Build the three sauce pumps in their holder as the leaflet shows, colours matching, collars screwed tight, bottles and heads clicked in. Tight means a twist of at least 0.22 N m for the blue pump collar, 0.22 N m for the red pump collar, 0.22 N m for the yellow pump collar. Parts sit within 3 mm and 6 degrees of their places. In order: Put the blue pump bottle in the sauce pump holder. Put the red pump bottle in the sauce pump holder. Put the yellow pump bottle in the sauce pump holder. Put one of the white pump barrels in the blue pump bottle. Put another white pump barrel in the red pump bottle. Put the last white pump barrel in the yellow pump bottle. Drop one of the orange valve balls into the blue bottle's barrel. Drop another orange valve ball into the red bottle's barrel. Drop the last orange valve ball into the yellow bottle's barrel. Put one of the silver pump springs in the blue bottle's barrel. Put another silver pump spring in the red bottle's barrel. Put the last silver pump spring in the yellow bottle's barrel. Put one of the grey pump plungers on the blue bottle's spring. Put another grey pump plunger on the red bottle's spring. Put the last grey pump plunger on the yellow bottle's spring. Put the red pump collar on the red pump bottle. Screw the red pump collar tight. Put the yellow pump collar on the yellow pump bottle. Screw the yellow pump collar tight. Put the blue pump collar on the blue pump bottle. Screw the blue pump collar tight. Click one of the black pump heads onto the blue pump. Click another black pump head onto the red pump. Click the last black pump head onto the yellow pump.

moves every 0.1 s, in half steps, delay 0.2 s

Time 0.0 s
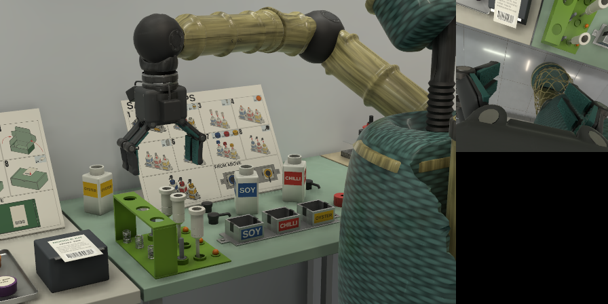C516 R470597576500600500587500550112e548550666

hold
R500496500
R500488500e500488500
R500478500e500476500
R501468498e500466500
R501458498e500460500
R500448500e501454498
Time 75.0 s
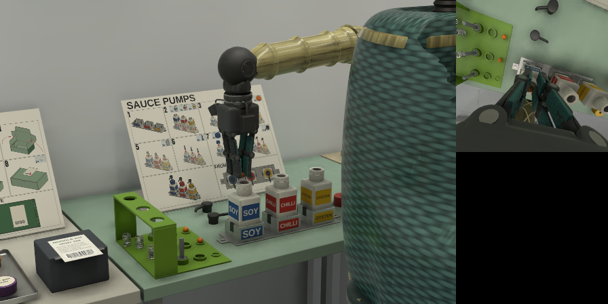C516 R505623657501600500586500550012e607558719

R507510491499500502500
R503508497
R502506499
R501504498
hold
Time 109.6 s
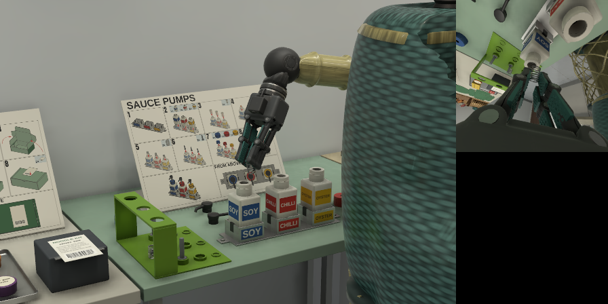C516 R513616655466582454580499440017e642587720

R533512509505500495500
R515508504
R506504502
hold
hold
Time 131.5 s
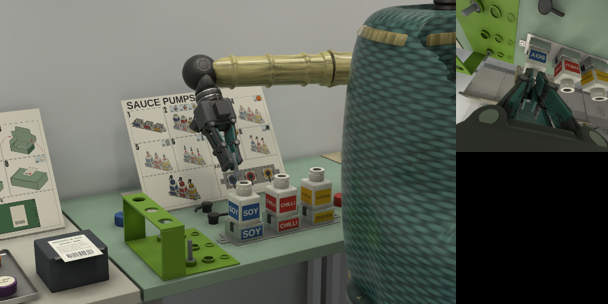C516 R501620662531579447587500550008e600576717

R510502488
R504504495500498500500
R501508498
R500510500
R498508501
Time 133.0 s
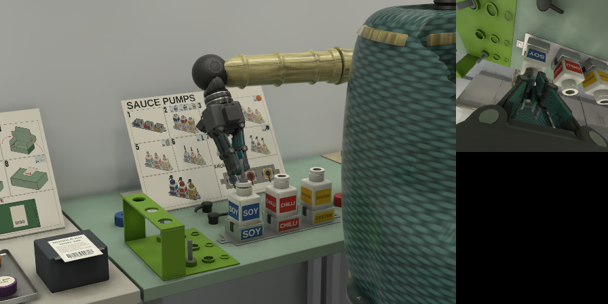C516 R504622659525587457586500551008e604574718

hold
hold
R498500499500500500500
hold
R501502496505500504500
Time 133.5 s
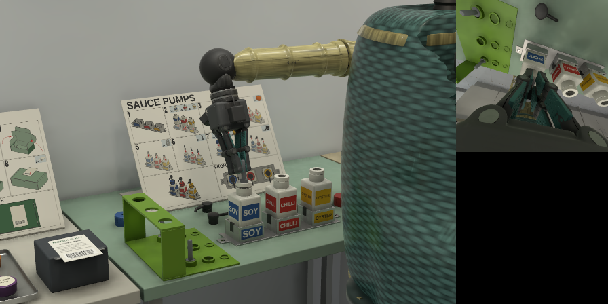C516 R505622658519592467586500551008e606569719

R504508495516500509500
R504508493516500509515
R501504496509500505500
R500502500
R500500500e504508501
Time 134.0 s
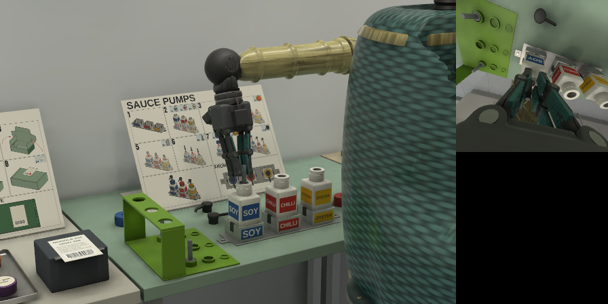C516 R505623657515596475586500551022e607567719

R501488498500502500500e500504500
R499470496
R494452486502510499500
R485438471507522498503
R475444455513536498507
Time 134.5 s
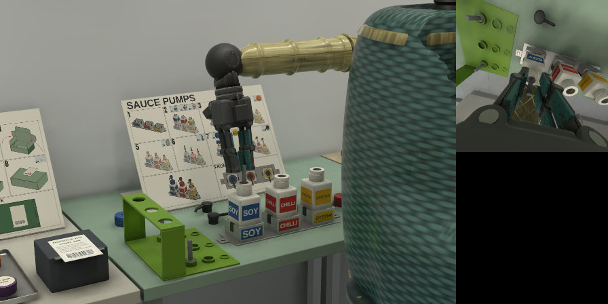C516 R505619657514596476587500549024e607566719

R467468441516550496500
R461504433516558494504
R460538430518562497500e432484476
R462562429517562499500
R462574429515562500500
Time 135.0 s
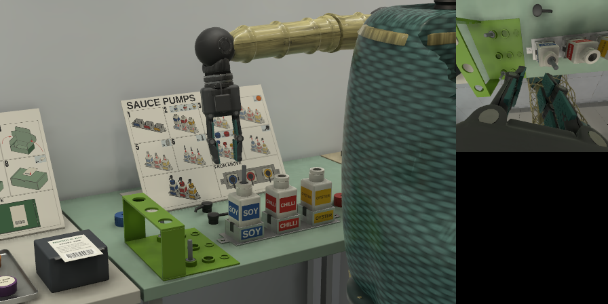C516 R498610644510598483599493514035e595552715

R462576431514562502500
R463576433513560504500e423514463
R467570441513554506500e431522466
R473560449511546505500e440518468
R479546459507538504500
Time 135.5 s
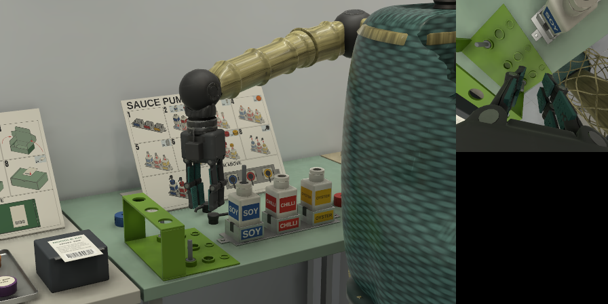C516 R488630625504600494590494456034e574553707

R484534470505528504500
R488520482503516503500
R496510493501508502500
hold
R501500498
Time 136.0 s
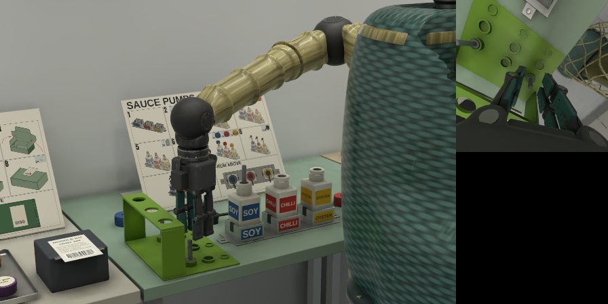C516 R482641615500600500571500430034e562557700

hold
hold
hold
R502512501500500500491
R502524501500500500490
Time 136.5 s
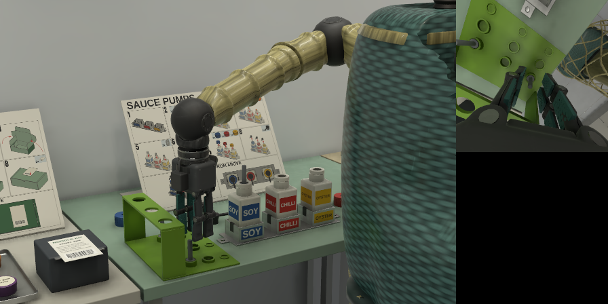C516 R482642615500600500571500429034e562557700

R500528500
R499528502
R500526500
R501520498
R500512500
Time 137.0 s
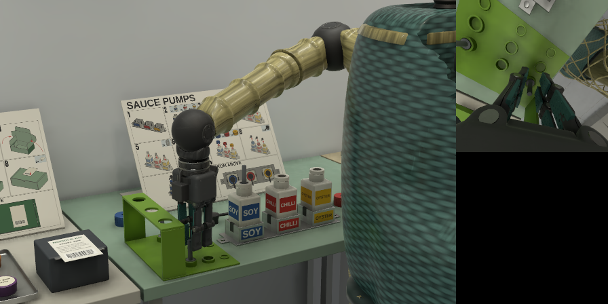C516 R482648615500600500571500429024e561560699

hold
hold
R500500500500500500476
hold
hold
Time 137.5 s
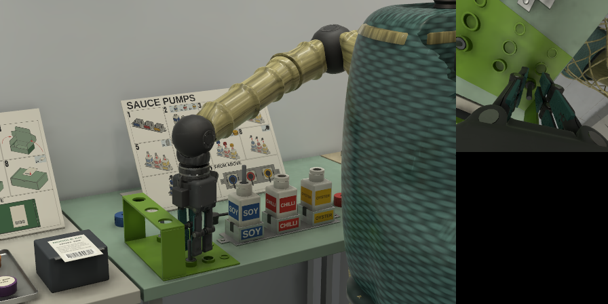C516 R482650615500600500571500429024e561561699

hold
hold
hold
R500484500
R501464502500498500500
R509444513496490499500e523474513
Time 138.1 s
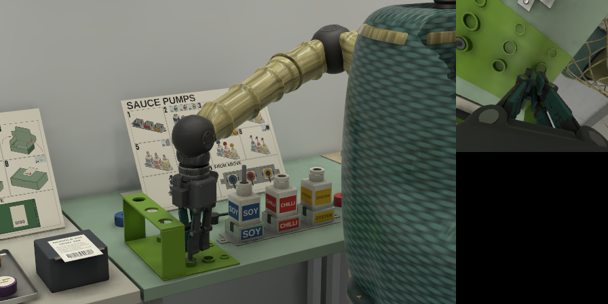C516 R482650615500600500571500429008e561561699

R518430526495482496500e541472524
R529426546493474496500e559472534
R536428556491466495500e572476539
R539432561489462495500
R541434562489462495500
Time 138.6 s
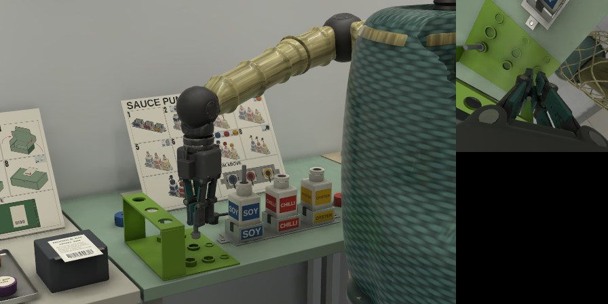C516 R485637619501600498577498437008e570554704

R541432562488462497500
R540432563488462497500
R540434563488462497500e568496524
R540436565486460498500
R542446570485456500500
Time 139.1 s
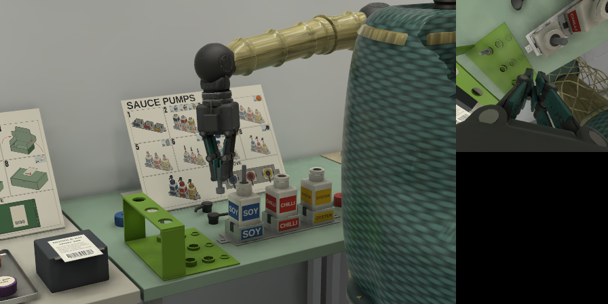C516 R497616638506599488595491471008e591549713

R547460576484454499500
R548486578483454501500
R548512580482454503500e572550518
R547536576483456501500
R541550568485462502500
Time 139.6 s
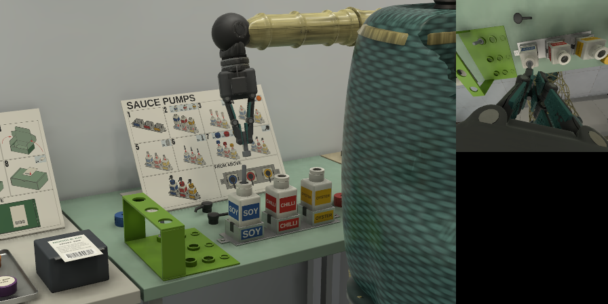C516 R508604655511597478599490509008e611553719

R531550552487470502500
R526542541491478504500
R519532528493484502500
R512524518496490501500
R504514509498494499500
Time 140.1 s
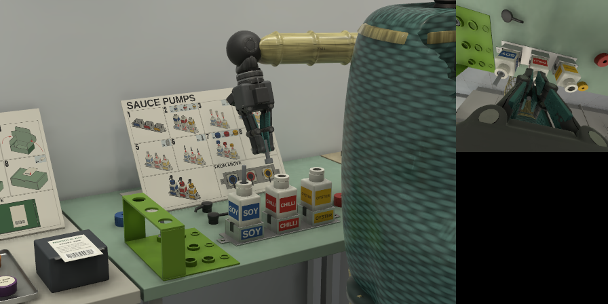C516 R520615674517593469589499545008e625566721

hold
R500500500
hold
hold
R500500500
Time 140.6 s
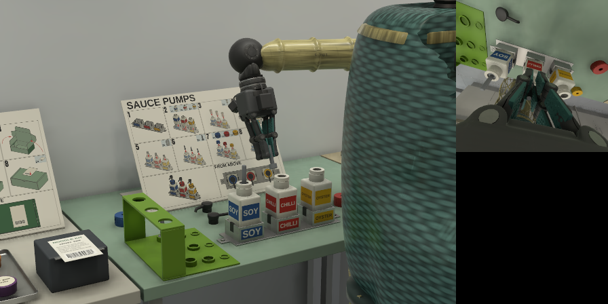C516 R521618677519593467587500550008e627568722

hold
hold
R511502484
R521504471501500502500
R523502469e515506500
R519500476e513508499
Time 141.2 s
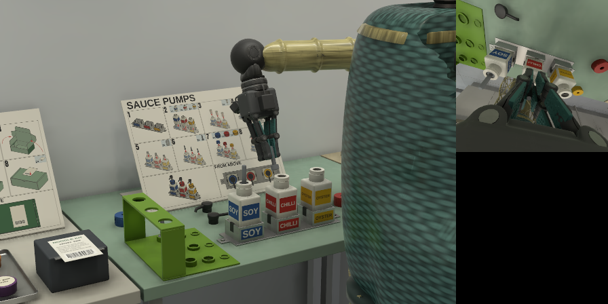C516 R523619675519593468587500550008e628568722

R510500488
R502502494
R499510496
R498508499500498500500
R499508502
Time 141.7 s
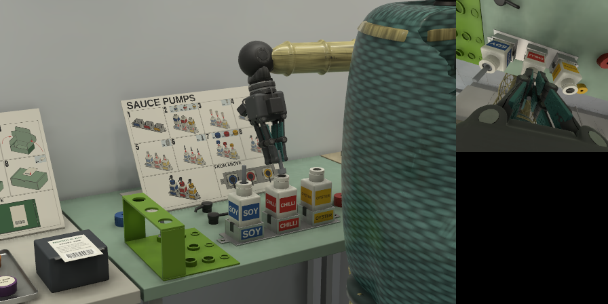C516 R526620670518593468587500550008e631569722

R499504502
R497502503
R497500503
R497500503502500501500
R498500501505500504500
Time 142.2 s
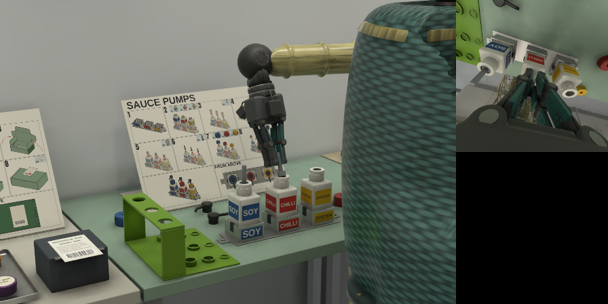C516 R526621671518593468586501551008e630570722

R501498496514500508500
R504496493523500513500
R505494489529500516500
R505496489529500516500
R504496493518500511500
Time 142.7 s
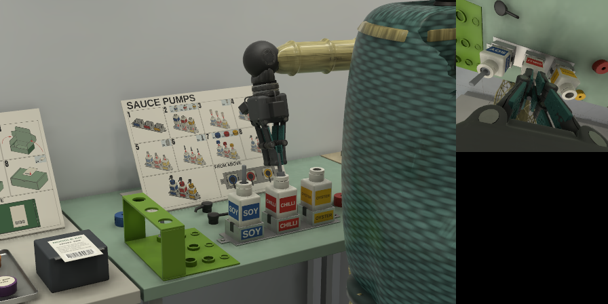C516 R526621671513597478586500551008e632567722

hold
hold
hold
R502506494511500505500
R505510491520500512515
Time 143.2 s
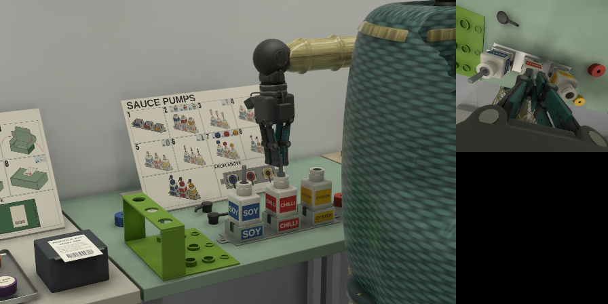C516 R527620669505599491586501551008e634564722

R504506493514500508500
hold
hold
R498498499
R499484498500502500500
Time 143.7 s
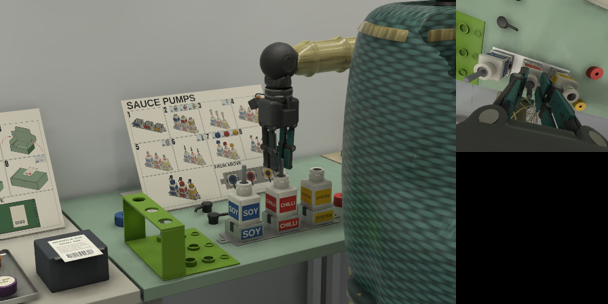C516 R528622668499600501586500551023e634562722

R495466496500504500500
R481452493500510500500e478474498
R464444488500520500505e457470496
R440454479500536500500e433474495
R420472473500548500505e411480491
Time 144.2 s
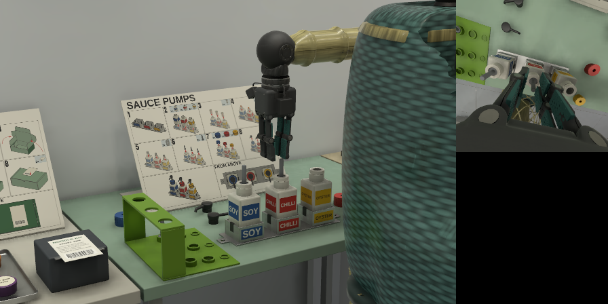C516 R525614667499600501589500545024e632558722

R409490468500554500500e400484486
R407500467499556502503e401490482
R409512470499554502500e404498479
R413524471499552502500e410508479
R420544473499548502500e423520480
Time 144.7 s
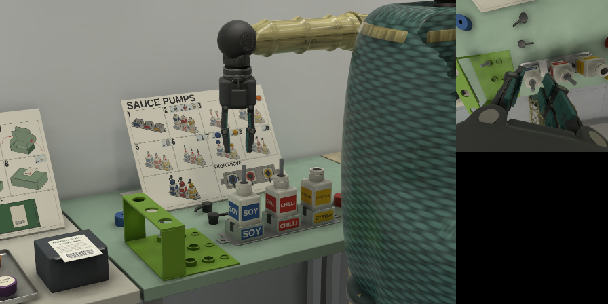C516 R502609660500600500600500500036e609553719

R428560475499544502500e431532480
R431570478501542502500
R431570478501540502500
R433570479499538502500
R439566480499538502500
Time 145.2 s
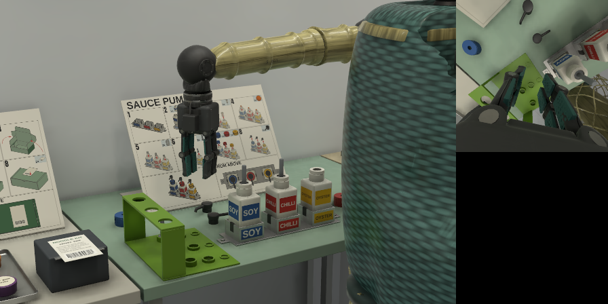C516 R481623653500600500590500457036e586559713

R449560483501532502500
R460548487501524502500
R472536490499518502500e479532488
R481528495499512502500
R490516497
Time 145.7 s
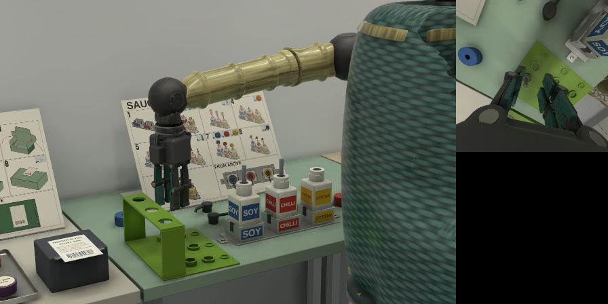C516 R466639648500600500574500432036e571567706

hold
hold
R500500500500500500500
hold
hold
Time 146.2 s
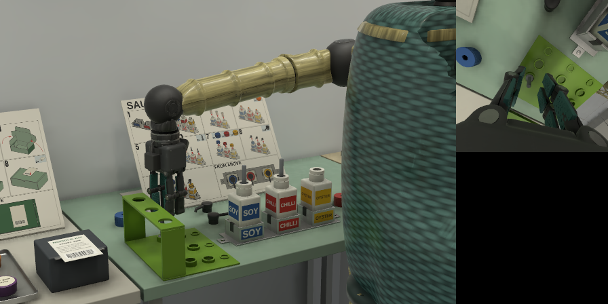C516 R465641648500600500571500430036e569570705

hold
R499510502500500500490
R499522504500500500489
R499528504
R500528500
R501524498
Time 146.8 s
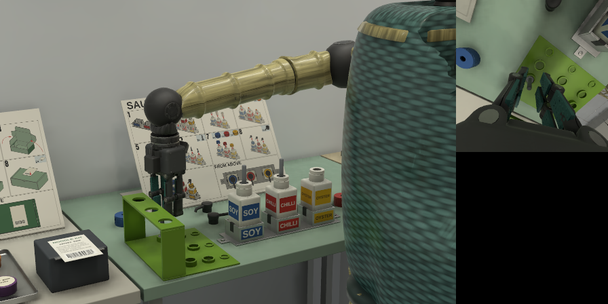C516 R464643648500600500571500430026e569572704

R500520500
R500512500
hold
R501500498
R500500500500500500475
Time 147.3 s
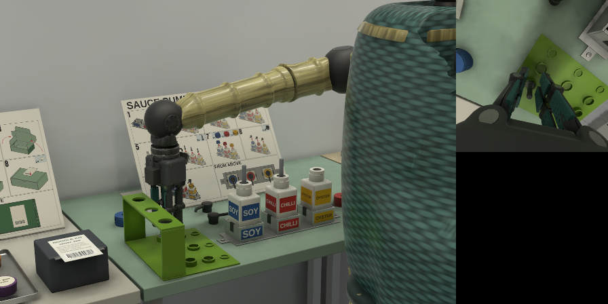C516 R464650648500600500571500430025e569575704

hold
R500500500
hold
hold
hold
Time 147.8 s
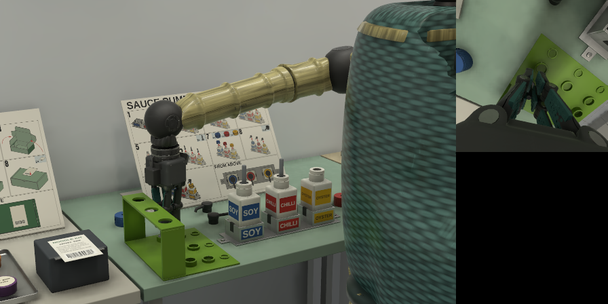C516 R464650648500600500571500430008e569575704

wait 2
R500482500
R504462501
R517444507498492499500
R533436516497484497500e534470520
R552436529493476496500
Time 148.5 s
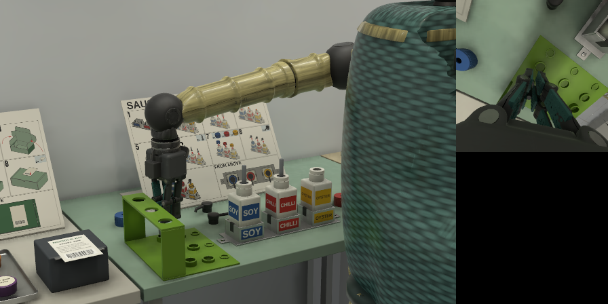C516 R465645649500600500572500430008e569572705

R569442536491468495500
R576442540489462495500
R578444539487462494500e581486536
R580446541487462494500e581494529
R579446543488460497500
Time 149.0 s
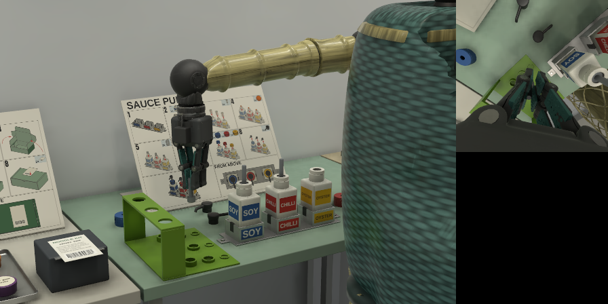C516 R482628657503600493588494453008e585564712

R581450544488460499500
R585460543486460498500
R589476546484458498500e589508517
R592492549484456499500e591524516
R592500549483454501500e594526512
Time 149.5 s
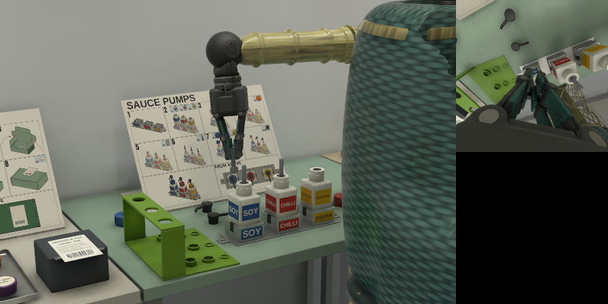C516 R504615669508598483599490489008e609562719

R592500549483456501500e593518508
R591512545483458501500
R585510545483460501500
R574512540485466502500
R560512532487474502500e560522494
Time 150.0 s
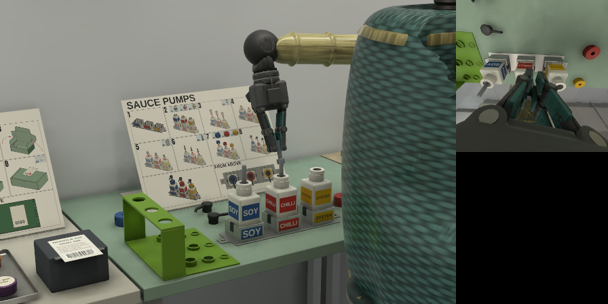C516 R529616681515595473595494531008e635568722

R543512523491482502500
R529510515496486501500
R517506507498492499500
R505500504e506484502
Re502474501
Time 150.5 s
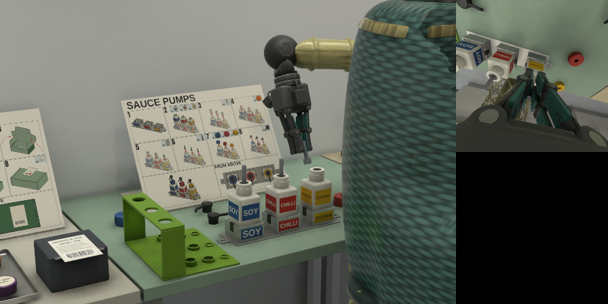C516 R543619688518593468587500550008e650572720

R500498500e502476501
Re500484500
hold
hold
hold
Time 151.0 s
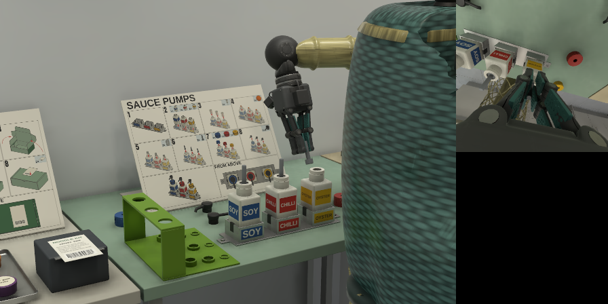C516 R543619688519593468587500550008e651568721

hold
R510502486
R520504474498498501500
R520502474
R516500480
R510502488
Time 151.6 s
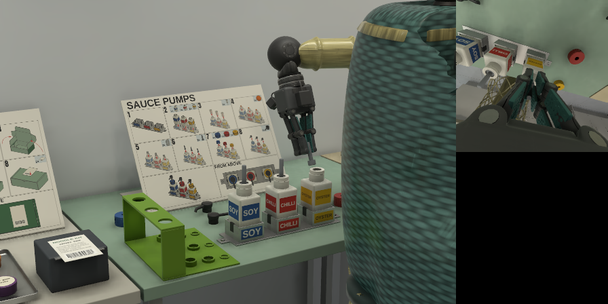C516 R545619687519593468587500550008e653568720

R504504495
R501506498
R498508499
R498508501
R497506503
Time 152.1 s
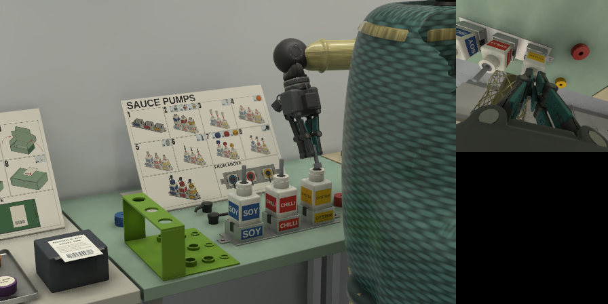C516 R548620683519593467586501550008e655568720

hold
R498500501
R497500503502500501500
R498500501506500502500
R501498498514500508500
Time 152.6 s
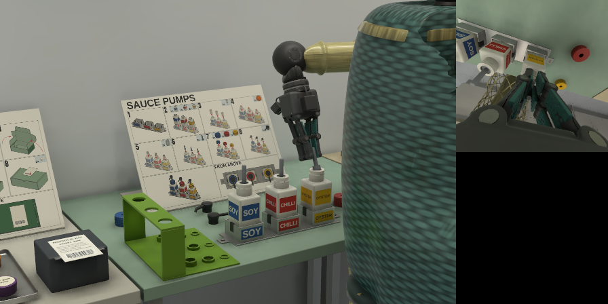C516 R547621684519592467586501550008e655569720

R504494493523500515500
R507494490529500516500
R507494490529500516500
R502496492518500511500
hold
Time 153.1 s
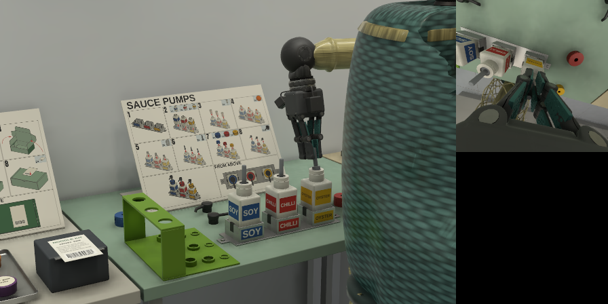C516 R548621683510598482586500551008e659565719

hold
hold
hold
hold
R504506495511500505500e506508500
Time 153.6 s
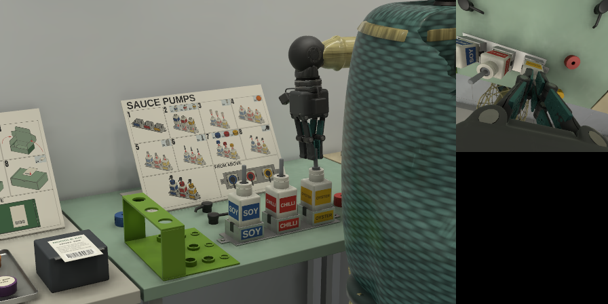C516 R548620682505599490586501551008e661564719

R505510491520500510515
R504506493514500508500
hold
hold
R498498499
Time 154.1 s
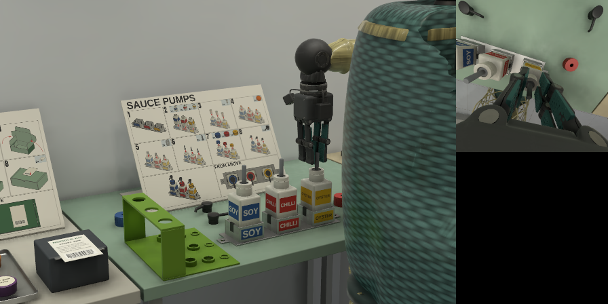C516 R549622680501600499586500551023e662565719

R502482501
R505464504500498500510
R515450515500496500500
R525448528500492500527
R536466541500488500500e549494487
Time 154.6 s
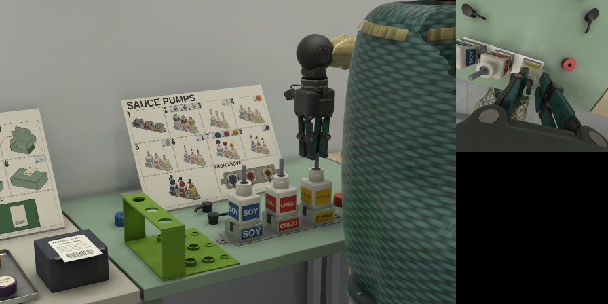C516 R550618681500600499586500551024e663563718

R542494549500486500514
R542534549500486500500
R538564542502488501500
R531582536502488499500
R527590535501490498500
